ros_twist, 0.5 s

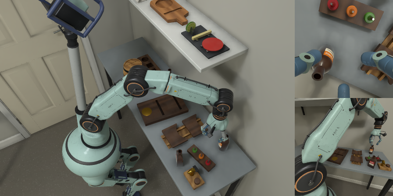R 492 -268 162, 0 1 -100, -18 98 1, 58, tips 0 -42 147, 30 17 147, -30 17 147. Base. Camera 83 -769 1176, 13 62 -77, 95 -29 -7

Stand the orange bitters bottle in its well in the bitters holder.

twist: {linear: {x: 0.102, y: -0.038, z: -0.028}, angular: {x: 0.00, y: 0.00, z: 0.04}}
gripper: {position: 0.035}
thumb: {thumb_x: 0.000, thumb_y: 0.015, thumb_z: -0.002}
index: {index_x: -0.012, index_y: -0.008, index_z: -0.004}
middle: {middle_x: 0.012, middle_y: -0.008, middle_z: -0.004}
cmd_vel: {linear: {x: 0.000, y: 0.000}, angular: {z: 0.000}}
